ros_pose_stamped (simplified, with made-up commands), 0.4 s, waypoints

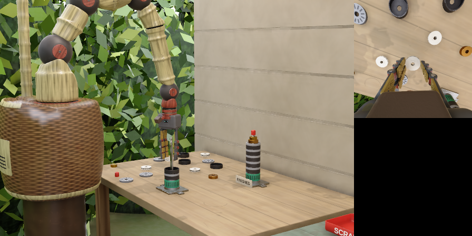R 516 -44 79, 0 0 -100, 39 -92 0, 45. Base. Camera -653 -1913 581, 54 83 -15, 84 -54 -1
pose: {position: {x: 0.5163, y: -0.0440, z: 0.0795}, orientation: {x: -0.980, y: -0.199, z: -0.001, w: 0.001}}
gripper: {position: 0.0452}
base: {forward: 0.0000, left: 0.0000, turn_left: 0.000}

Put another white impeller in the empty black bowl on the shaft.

pose: {position: {x: 0.4552, y: -0.1481, z: 0.1675}, orientation: {x: -0.995, y: -0.100, z: 0.001, w: 0.001}}
gripper: {position: 0.0415}
